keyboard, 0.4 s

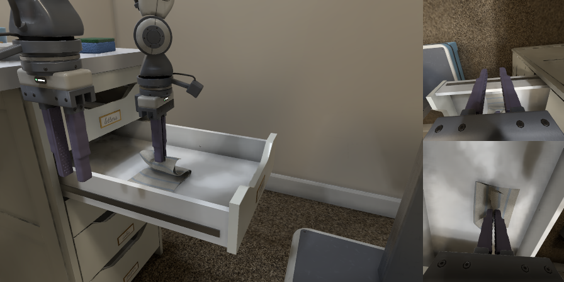R -107 259 536, 0 100 2, -29 2 -96, 4. L -190 187 337, 0 100 0, -93 0 38, 24. Camera 797, 1 39 92, 100 -2 0

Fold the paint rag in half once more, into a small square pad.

R> f2 s1
